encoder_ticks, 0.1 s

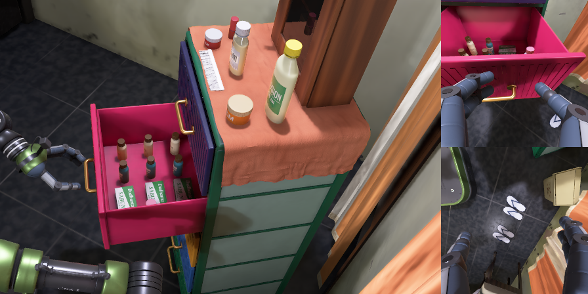R joints 0 40 35 0 -115 0, 600 -221 795, 0 0 -100, 100 0 0, 126, tips 0 -75 146, 12 74 147, -12 74 147. L joints -5 -28 110 59 -38 40, 463 152 856, 85 7 -52, 6 -100 -4, 61, tips 0 40 146, 12 -39 146, -12 -38 146. Torso joints 666. Camera 714 -589 1912, 10 63 -77, 99 -2 11
2048,2500,2450,2048,739,2048,126,0,-75,146,12,74,147,-12,74,147,1996,1724,3305,2719,1614,2502,61,0,40,146,12,-39,146,-12,-38,146,666

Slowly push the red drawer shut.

2048,2500,2450,2048,739,2048,126,0,-75,146,12,74,147,-12,74,147,1964,1740,3219,2811,1756,2442,62,0,40,146,12,-38,146,-12,-39,146,666
